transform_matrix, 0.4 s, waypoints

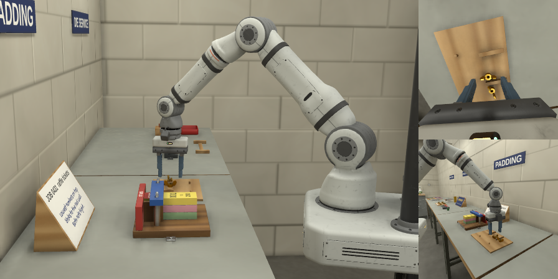R 608 -200 54, 1 0 -100, 99 16 1, 56. Base. Camera 187 1342 502, 18 -96 -20, -98 -19 1
matrix: -0.155 0.988 0.010 0.608 0.988 0.155 -0.004 -0.200 -0.005 0.009 -1.000 0.054; gripper: 0.056
base: 0.000 0.000 0.000

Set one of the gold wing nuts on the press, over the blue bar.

matrix: -0.163 0.987 0.009 0.608 0.987 0.163 0.004 -0.200 0.003 0.010 -1.000 0.032; gripper: 0.016
